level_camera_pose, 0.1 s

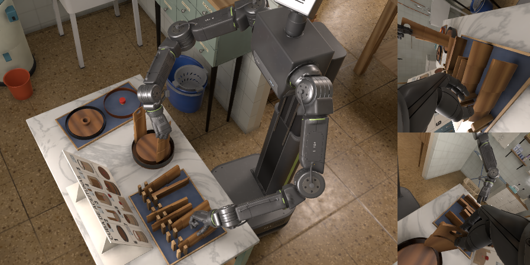R -61 1397 970, -7 99 9, 58 12 -81, 0, tips 12 25 105, 18 35 103, 4 35 102, -8 34 50, -17 33 45. L 77 1530 631, -37 84 -39, 53 -15 -83, 21, tips 13 -22 105, 20 -56 105, 5 -56 105, -8 -34 55, -18 -32 50. Base. Camera 1637, 5 82 58, 100 -6 0
R485849493493599509558512419000t500500500i500500500m500500500r500500500l500500500 L519883408463584461553485417021t500500500i500500500m500500500r500500500l500500500 B500500500

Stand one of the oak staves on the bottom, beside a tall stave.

R485850493492599510558512420000t502525491i496486491m499488491 L519884408463584460553484417022m500499500l501500499
